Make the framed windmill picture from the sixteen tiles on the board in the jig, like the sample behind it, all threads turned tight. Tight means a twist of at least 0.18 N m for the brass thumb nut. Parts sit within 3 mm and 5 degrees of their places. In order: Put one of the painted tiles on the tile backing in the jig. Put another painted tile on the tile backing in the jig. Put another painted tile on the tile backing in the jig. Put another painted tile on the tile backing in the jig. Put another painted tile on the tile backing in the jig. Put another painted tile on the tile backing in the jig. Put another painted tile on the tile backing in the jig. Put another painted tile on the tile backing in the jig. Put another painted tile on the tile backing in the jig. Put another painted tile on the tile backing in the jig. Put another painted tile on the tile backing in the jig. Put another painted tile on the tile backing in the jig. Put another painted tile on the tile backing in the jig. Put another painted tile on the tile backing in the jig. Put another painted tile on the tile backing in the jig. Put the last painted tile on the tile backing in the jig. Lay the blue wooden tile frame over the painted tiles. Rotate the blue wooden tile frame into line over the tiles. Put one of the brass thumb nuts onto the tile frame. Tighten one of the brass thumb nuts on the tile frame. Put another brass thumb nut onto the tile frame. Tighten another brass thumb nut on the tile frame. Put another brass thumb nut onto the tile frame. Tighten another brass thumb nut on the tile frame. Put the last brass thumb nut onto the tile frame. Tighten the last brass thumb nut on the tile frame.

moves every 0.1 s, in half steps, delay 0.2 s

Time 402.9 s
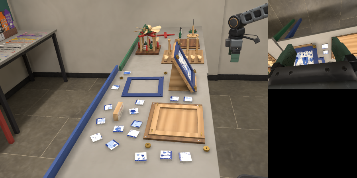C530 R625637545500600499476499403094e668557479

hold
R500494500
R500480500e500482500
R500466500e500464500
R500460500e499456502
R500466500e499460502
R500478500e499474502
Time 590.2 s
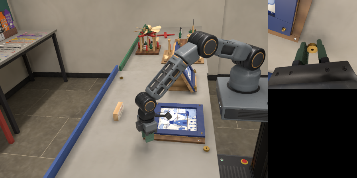C530 R502685454500600500544500410025e566591484

R525480608503414499500
R526492612503408499500
R528500613503404499500
R528500613500402500500
R526500612500402500500
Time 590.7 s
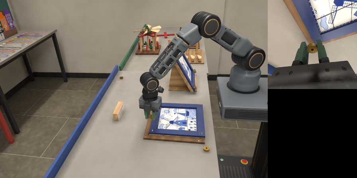C530 R509677481500600500595500468025e571574497

R526500612503402499500
R525504609503404499500
R523506607502408501500
R523510596502414501500
R518514578501420498500
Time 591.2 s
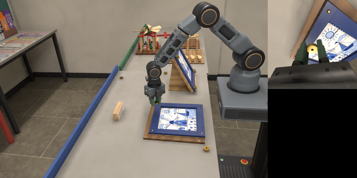C530 R516677511500600500584500554025e574567512

R511518554501426498500
R508518534502438501500
R505510516502464501500
R503504505500488500500
hold
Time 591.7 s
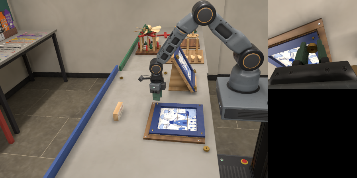C530 R520681527500600500534500594025e574567521

hold
R498514499
R497526501
R497530501
R500524500
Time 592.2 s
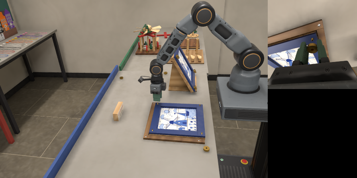C530 R519684527500600500532500595025e574568521

R500516500500506500500
R500510500500514500500
R500508500500536500500
R500506500500552500500
R498504499499536502500
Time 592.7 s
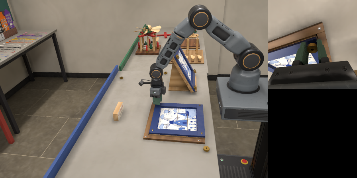C530 R519689527500600500540500592025e570572522

hold
R499500502500502500500
hold
hold
R499498502500546500500
R499498502500594500500
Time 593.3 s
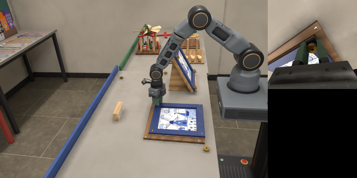C530 R519690527500600500559500581025e570572522

R500498500500614500500
R500498500500616500500
R500498500500614500500
R500498500499614502500
R500498500499614502500
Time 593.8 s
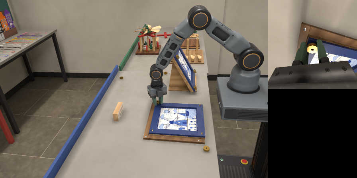C530 R519690527500600500598500518025e570572522

R500498500500616500500
R500498500500614500500
R500498500499614502500
R500498500499616502500
R500498500500616500500
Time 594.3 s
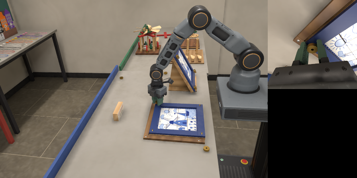C530 R519690527500600500564500423025e570572522

R500498500500614500500
R500498500499614502500
R500498500500614500500
R500498500500614500500
R500498500499614502500
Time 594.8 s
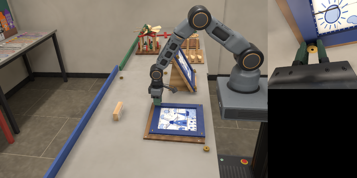C530 R519690527500600500463500407025e570572522

R500498500499614502500
R500498500499616502500
R498498499499614502500
R498498499499614502500
R498498499499616502500
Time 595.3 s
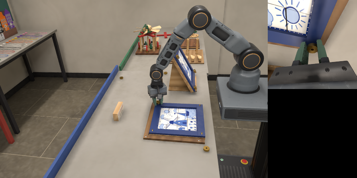C530 R519690527500600500401500487025e570572522

R498498499499616502500
R498498499499614502500
R499498502499614502500
R499498502499606502500
R499498502500568500500
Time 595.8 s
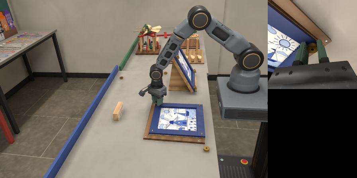C530 R519690527501600500441500581025e570573522

hold
hold
hold
R500498500502500501510
hold
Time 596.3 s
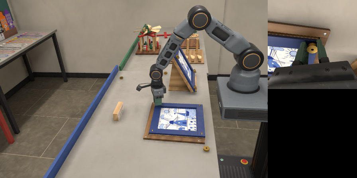C530 R519690527500600500488500599025e570573522

hold
hold
R500500500
hold
R500500500500474500500
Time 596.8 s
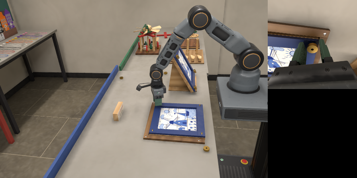C530 R519690527500600500489500599035e570572522

R500500500500426500500
R500500500500392500500
R500500500501382498500
R503500499501380498500
R503500499500380500500
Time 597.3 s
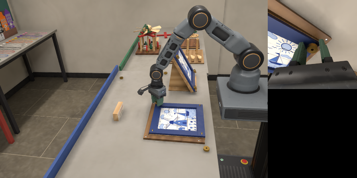C530 R519690527500600500436500577035e570572522

R500500500500380500500
R500500500501380498500
R500500500501380498500
R502500501500380500500
R501500503500382500500
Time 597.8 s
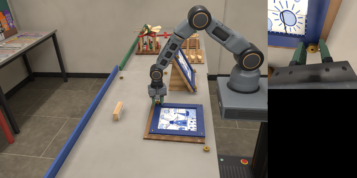C530 R519690527500600500403500476035e570572522

R501500503500380500500
R500500500501380498500
R500500500501382498500
R500500500500380500500
R499500502500380500500
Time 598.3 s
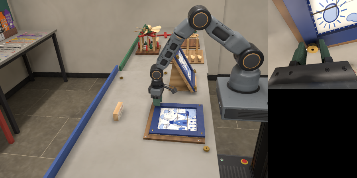C530 R520690527500600500479500402035e570572522

R499498502500380500500
R500500500500380500500
R500500500502380501500
R500500500502380501500
R498498499501380498500
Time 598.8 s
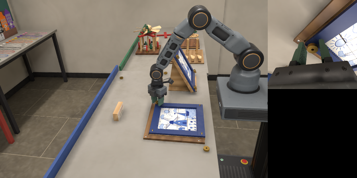C530 R519690527500600500578500438035e570572522

R500500500501380498500
R500500500500382500500
R500500500500380500500
R498500499500380500500
R498500499500380500500
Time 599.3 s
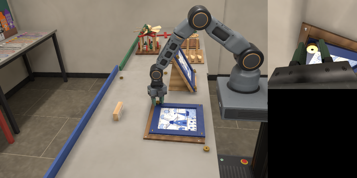C530 R519690527500600500591500542035e570572522

R500500500500406500500
R500500500500456500500
hold
R500500500500500500500
hold
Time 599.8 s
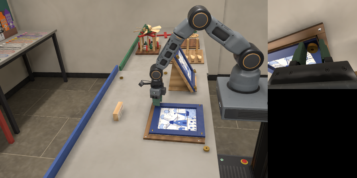C530 R519690527500600500536500593035e570573522

R500500500500500500489
hold
hold
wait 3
R500500500500526500500
R500500500500574500500
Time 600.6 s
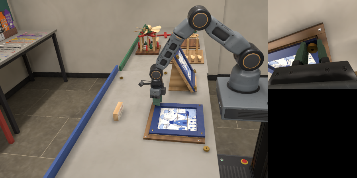C530 R519690527500600500536500593026e570573522

R502500501500608500500
R502500501500618500500
R502500501500620500500
R500500500500620500500
R500500500500620500500
